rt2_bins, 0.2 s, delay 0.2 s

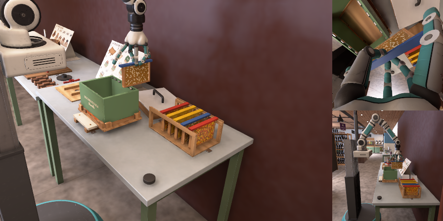R 534 -19 332, 1 -1 -100, -1 -100 1, 19, tips 0 -18 147, 102 -33 138, 10 14 146, -10 14 147, -102 -33 138. Base. Camera -189 -1037 718, 60 65 -46, 75 -65 6

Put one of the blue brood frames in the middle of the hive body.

0 107 159 122 129 128 130 248 128 128 128 128 128 128 128 128 128 128 128 128 128 128 128 128 128 128
